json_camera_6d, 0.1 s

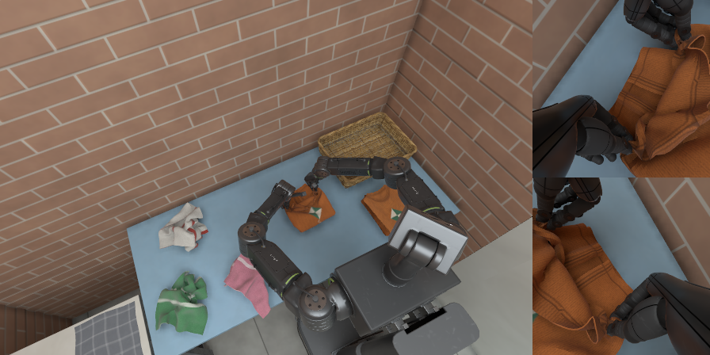R 228 54 1456, 34 69 64, -67 -30 68, 0, tips 13 30 106, 17 44 106, 2 41 105, -10 38 102, -23 40 91. L 99 134 1418, 14 80 59, 14 57 -81, 0, tips 11 -36 105, 18 -45 106, 4 -45 106, -11 -38 102, -23 -39 92. Base. Camera 1328, -7 -52 -85
{"right": {"position": [0.228, 0.054, 1.456], "rotation": [-0.656, 0.662, -0.362, -0.673, -0.297, 0.677], "gripper": 0.000, "thumb": [0.013, 0.030, 0.106], "index": [0.017, 0.044, 0.106], "middle": [0.002, 0.041, 0.105], "ring": [-0.010, 0.038, 0.102], "little": [-0.023, 0.040, 0.091]}, "left": {"position": [0.099, 0.134, 1.418], "rotation": [0.979, -0.200, 0.030, 0.141, 0.571, -0.809], "gripper": 0.000, "thumb": [0.011, -0.036, 0.105], "index": [0.018, -0.045, 0.106], "middle": [0.004, -0.045, 0.106], "ring": [-0.011, -0.038, 0.102], "little": [-0.023, -0.039, 0.092]}, "base": [0.000, 0.000, 0.000]}

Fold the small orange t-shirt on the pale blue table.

{"right": {"position": [0.228, 0.054, 1.458], "rotation": [-0.656, 0.666, -0.355, -0.672, -0.300, 0.677], "gripper": 0.000, "thumb": [0.016, 0.057, 0.094], "index": [0.016, 0.027, 0.099], "middle": [0.004, 0.034, 0.102], "ring": [-0.010, 0.038, 0.102], "little": [-0.023, 0.040, 0.091]}, "left": {"position": [0.098, 0.134, 1.420], "rotation": [0.979, -0.199, 0.033, 0.144, 0.575, -0.806], "gripper": 0.000, "thumb": [0.015, -0.062, 0.094], "index": [0.016, -0.026, 0.098], "middle": [0.004, -0.037, 0.102], "ring": [-0.011, -0.038, 0.102], "little": [-0.023, -0.040, 0.092]}, "base": [0.000, 0.000, 0.000]}
